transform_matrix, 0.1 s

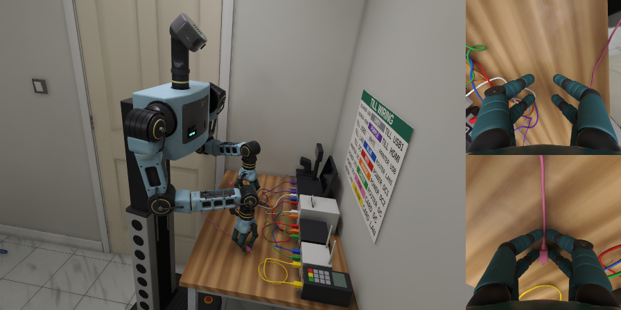R 356 -49 16, 0 0 -100, 46 89 0, 3, tips 18 -8 131, 19 11 131, -19 15 131, -19 -14 131. L 278 193 94, 0 0 -100, -99 16 0, 27, tips 19 22 131, 19 -21 131, -19 -22 131, -19 21 131. Base. Camera 593 -903 798, -31 86 -41, 93 36 6
right matrix: -0.888 0.459 -0.001 0.356 0.459 0.888 -0.001 -0.049 0.000 -0.001 -1.000 0.016; gripper: 0.003; thumb: 0.018 -0.008 0.131; index: 0.019 0.011 0.131; middle: -0.019 0.015 0.131; ring: -0.019 -0.014 0.131
left matrix: -0.157 -0.988 0.002 0.278 -0.988 0.157 0.000 0.193 -0.001 -0.002 -1.000 0.094; gripper: 0.027; thumb: 0.019 0.022 0.131; index: 0.019 -0.021 0.131; middle: -0.019 -0.022 0.131; ring: -0.019 0.021 0.131
base: 0.000 0.000 0.000

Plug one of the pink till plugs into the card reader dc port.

right matrix: -0.888 0.459 -0.001 0.356 0.459 0.888 -0.001 -0.049 0.001 -0.001 -1.000 0.016; gripper: 0.000; thumb: 0.018 -0.004 0.131; index: 0.019 0.006 0.131; middle: -0.019 0.014 0.130; ring: -0.019 -0.014 0.130
left matrix: -0.158 -0.988 0.002 0.278 -0.988 0.158 0.000 0.193 0.000 -0.002 -1.000 0.094; index: 0.019 -0.022 0.131
